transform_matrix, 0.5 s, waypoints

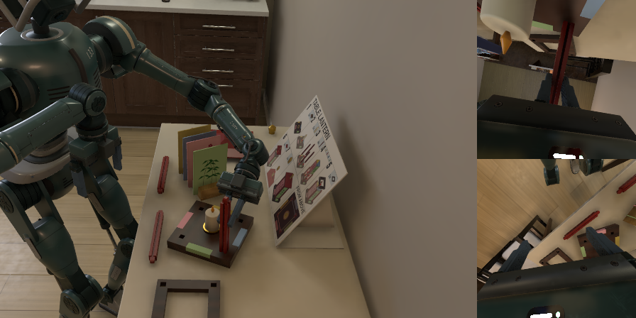R 319 -148 239, 0 0 -100, 0 100 0, 110. L 597 -20 134, 8 -89 -44, 100 9 0, 19. Base. Camera 981 -742 895, -37 73 -57, 88 48 5
right matrix: -1.000 0.000 0.000 0.319 0.000 1.000 0.000 -0.148 0.000 0.000 -1.000 0.239; gripper: 0.110
left matrix: -0.037 0.996 0.083 0.597 0.440 0.091 -0.893 -0.020 -0.897 0.004 -0.441 0.134; gripper: 0.019
base: 0.000 0.000 0.000

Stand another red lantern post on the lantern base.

right matrix: -0.947 0.300 -0.119 0.304 0.275 0.943 0.188 -0.064 0.168 0.146 -0.975 0.214; gripper: 0.049
left matrix: -0.036 0.996 0.083 0.595 0.440 0.091 -0.893 0.001 -0.897 0.004 -0.441 0.148; gripper: 0.036
